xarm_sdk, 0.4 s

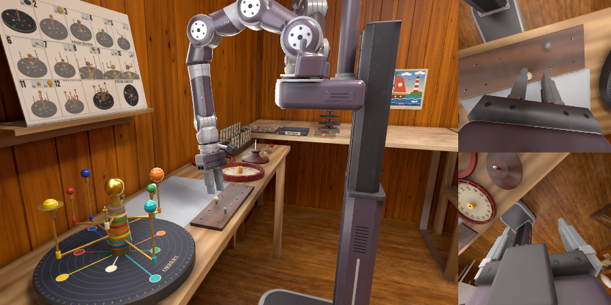R 178 -447 297, 0 0 -100, -47 -88 0, 94. L 316 208 74, -18 8 -98, 42 91 0, 30. Base. Camera -37 1040 426, 33 -91 -24, -94 -34 0
right.set_servo_cartesian([177.7, -447.1, 297.2, 180.0, 0.1, -28.2])
right.set_gripper_position(850)
left.set_servo_cartesian([315.8, 208.0, 73.7, 179.9, -11.3, 155.3])
left.set_gripper_position(269)
base.move(0.0, 0.0, 0.0)

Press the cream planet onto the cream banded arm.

right.set_servo_cartesian([177.5, -447.3, 296.8, 180.0, 0.0, -28.2])
left.set_servo_cartesian([319.2, 192.7, 61.5, 180.0, -11.6, 150.2])
base.move(-0.1, 0.0, 0.0)
